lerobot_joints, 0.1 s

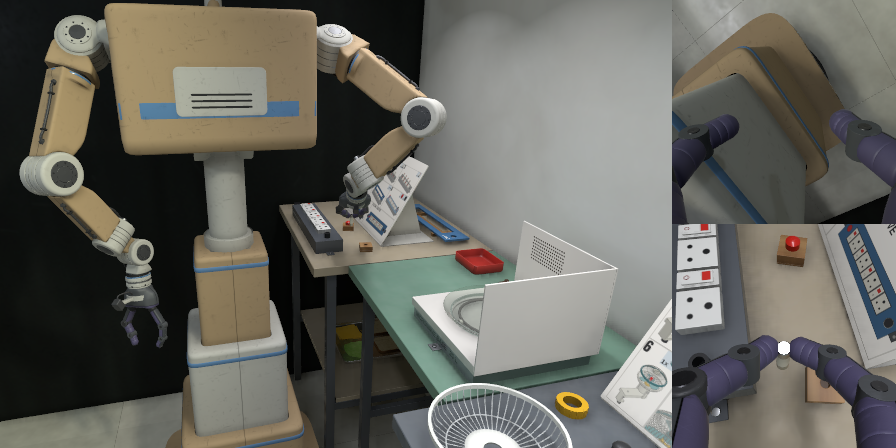R joints -56 40 -30 116 48 -13 121, 153 -387 981, 73 -16 -66, -20 -98 1, 5, tips 0 -11 146, 0 10 146. L joints -30 19 -41 73 -1 -46 -77, -57 224 757, -17 -2 -98, 53 84 -11, 58, tips 0 38 146, 0 -37 147. Torso joints 754. Base. Camera -1195 49 1454, 91 -26 -34, -27 -96 1
{"right_j1.pos": -56.0, "right_j2.pos": 40.3, "right_j3.pos": -30.3, "right_j4.pos": 115.6, "right_j5.pos": 47.6, "right_j6.pos": -13.1, "right_j7.pos": 120.9, "right_grip.pos": 4, "right_thumb_x.pos": 0.0, "right_thumb_y.pos": -11.1, "right_thumb_z.pos": 145.5, "right_index_x.pos": 0.0, "right_index_y.pos": 10.3, "right_index_z.pos": 146.1, "left_j1.pos": -29.7, "left_j2.pos": 18.5, "left_j3.pos": -41.5, "left_j4.pos": 73.3, "left_j5.pos": -1.5, "left_j6.pos": -45.8, "left_j7.pos": -76.9, "left_grip.pos": 46, "left_thumb_x.pos": 0.0, "left_thumb_y.pos": 37.7, "left_thumb_z.pos": 146.3, "left_index_x.pos": 0.0, "left_index_y.pos": -37.0, "left_index_z.pos": 146.7, "t1.pos": 754.1, "forward.pos": 0.0, "left.pos": 0.0, "turn_left.pos": 0.0}

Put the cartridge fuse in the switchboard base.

{"right_j1.pos": -52.0, "right_j2.pos": 38.7, "right_j3.pos": -34.7, "right_j4.pos": 116.9, "right_j5.pos": 45.4, "right_j6.pos": -13.1, "right_j7.pos": 113.8, "right_grip.pos": 0, "right_thumb_x.pos": 0.0, "right_thumb_y.pos": -4.1, "right_thumb_z.pos": 142.6, "right_index_x.pos": 0.0, "right_index_y.pos": -2.1, "right_index_z.pos": 140.6, "left_j1.pos": -29.7, "left_j2.pos": 18.5, "left_j3.pos": -41.5, "left_j4.pos": 73.3, "left_j5.pos": -1.5, "left_j6.pos": -45.8, "left_j7.pos": -76.9, "left_grip.pos": 47, "left_thumb_x.pos": 0.0, "left_thumb_y.pos": 38.3, "left_thumb_z.pos": 145.9, "left_index_x.pos": 0.0, "left_index_y.pos": -38.1, "left_index_z.pos": 146.7, "t1.pos": 754.1, "forward.pos": 0.0, "left.pos": 0.0, "turn_left.pos": 0.0}
